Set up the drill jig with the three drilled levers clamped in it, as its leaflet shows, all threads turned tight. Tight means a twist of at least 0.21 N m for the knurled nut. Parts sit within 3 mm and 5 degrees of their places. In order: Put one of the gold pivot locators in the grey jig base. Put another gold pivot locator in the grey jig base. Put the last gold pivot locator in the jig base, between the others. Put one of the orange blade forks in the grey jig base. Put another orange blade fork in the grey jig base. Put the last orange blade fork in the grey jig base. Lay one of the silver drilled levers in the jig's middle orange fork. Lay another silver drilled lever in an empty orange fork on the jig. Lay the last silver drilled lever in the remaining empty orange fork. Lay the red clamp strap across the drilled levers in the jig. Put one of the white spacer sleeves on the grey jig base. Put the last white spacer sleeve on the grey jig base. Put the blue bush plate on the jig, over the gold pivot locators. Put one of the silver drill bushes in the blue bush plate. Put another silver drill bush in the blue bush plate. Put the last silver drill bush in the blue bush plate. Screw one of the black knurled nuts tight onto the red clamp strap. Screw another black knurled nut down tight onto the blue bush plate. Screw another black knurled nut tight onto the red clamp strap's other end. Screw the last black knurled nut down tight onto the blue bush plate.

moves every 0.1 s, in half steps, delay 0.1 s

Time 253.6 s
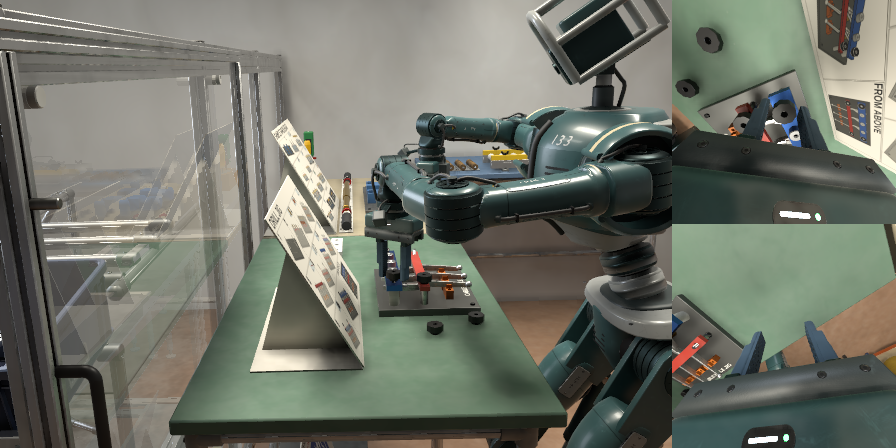C514 R560595651501600500544500590057e626550684 L527607554499600501414498551039e543556479

L500500500500378500500
L500500500500378500500
L500500500500378500500
L500500500500380500500
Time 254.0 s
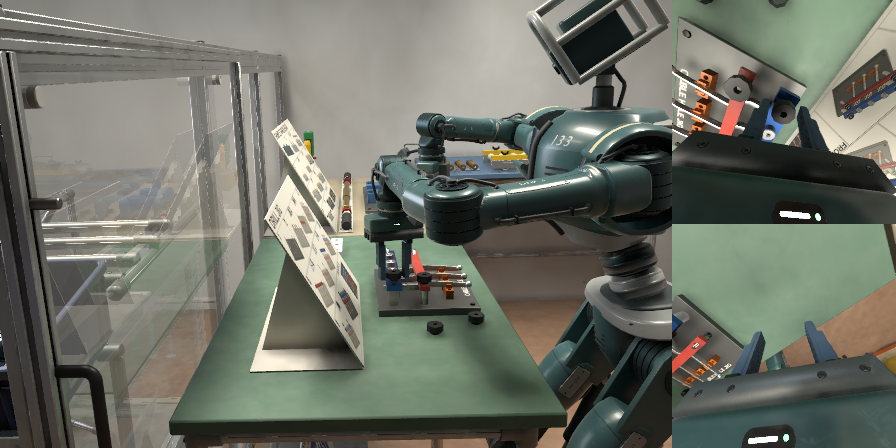C514 R560595651501600500544500590057e626550684 L527607554499600500406499466039e543557480

L500500500500380500500e500504503
L501502499501378501500
L501500499501378501500
L501500499500378500500
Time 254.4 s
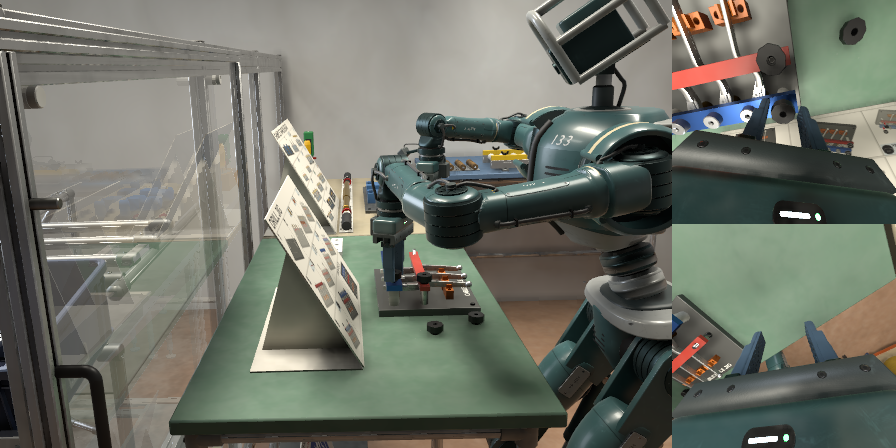C514 R560595651500600500544500590057e626550685 L527607554499600499466499406039e543558480

L500500500500378500500e500506503
L500500500500378500500
L500500500500380500500
L500500500500380500500
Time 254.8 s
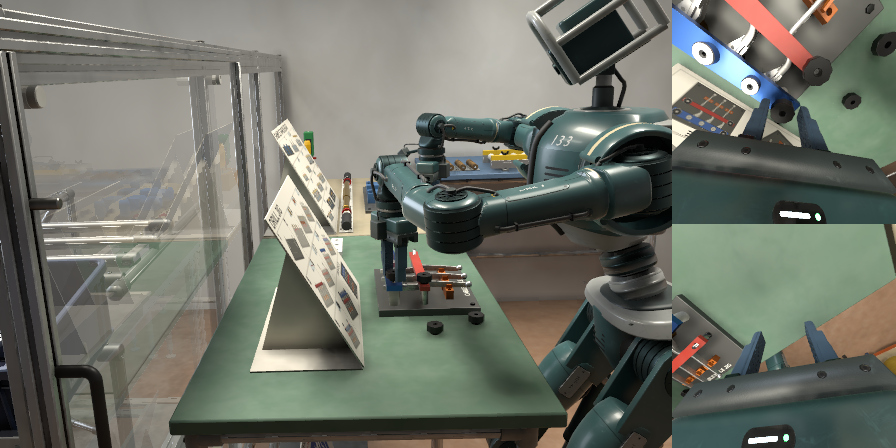C514 R560595651501600500544500590057e626550685 L527607554500600499551499414039e543560481

L500502500500380500500e501508499
L500500500501396501500
L500500500501418501500
L500500500500452500500
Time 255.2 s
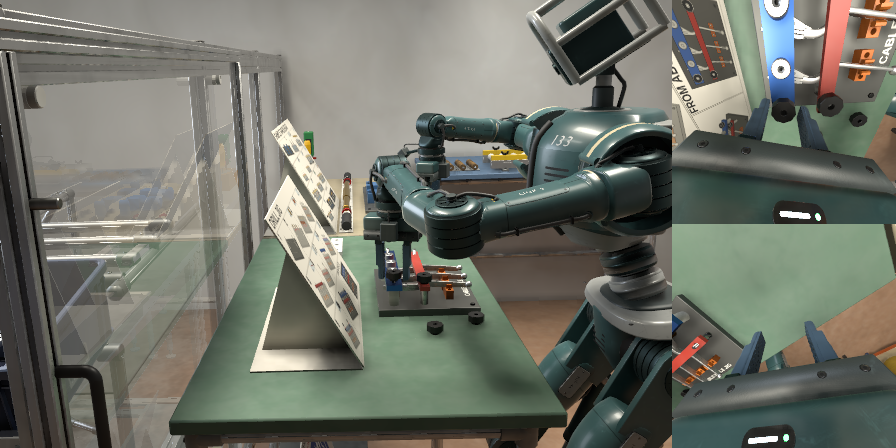C514 R560595651501600500544500590057e626550685 L527607554501600500597499476039e544562481

hold
L500500500500496500500
hold
hold
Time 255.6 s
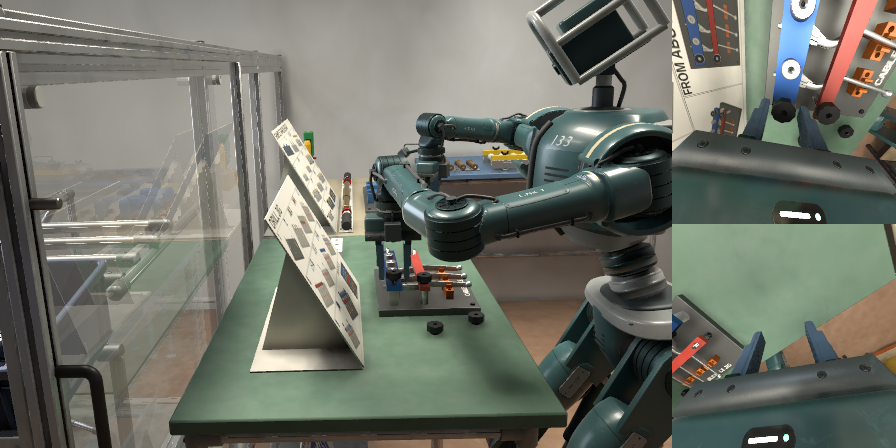C514 R560595651500600500544500590057e626550685 L527607554501600500600499491039e544563481

L500500500500502500461
hold
hold
hold
